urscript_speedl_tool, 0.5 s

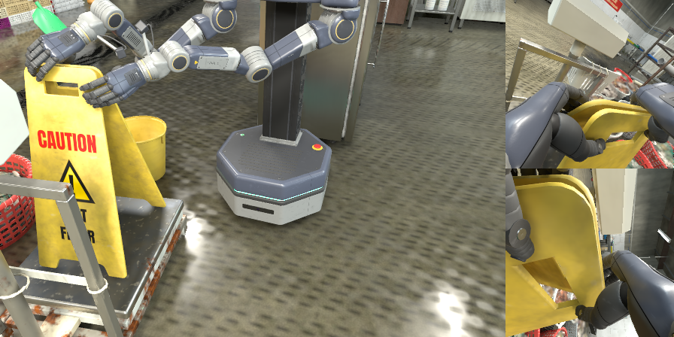R -557 351 944, -72 69 -2, -17 -21 -96, 37, tips 15 18 124, 21 71 125, 3 71 125, -13 70 122, -27 68 109. L -429 374 922, -93 34 16, 17 0 99, 48, tips 16 -15 124, 22 -75 126, 3 -80 125, -12 -85 122, -28 -88 109. Camera 1108, 1 57 82, 100 -1 0

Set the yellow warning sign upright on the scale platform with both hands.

speedl(in_tool([-0.002, -0.001, -0.008, 0.01, 0.01, -0.02]), a=5) # right
rq_move(139) # right
set_thumb([-0.007, -0.068, 0.016]) # right
set_index([0.002, 0.039, 0.008]) # right
set_middle([-0.001, 0.026, 0.006]) # right
set_ring([0.000, 0.017, 0.002]) # right
set_little([0.000, 0.009, 0.000]) # right
speedl(in_tool([0.002, 0.000, -0.006, 0.00, 0.00, 0.01]), a=5) # left
rq_move(109) # left
set_thumb([-0.006, 0.069, 0.014]) # left
set_index([0.001, -0.038, 0.006]) # left
set_middle([-0.001, -0.025, 0.003]) # left
set_ring([0.000, -0.017, 0.001]) # left
set_little([0.001, -0.010, -0.002]) # left
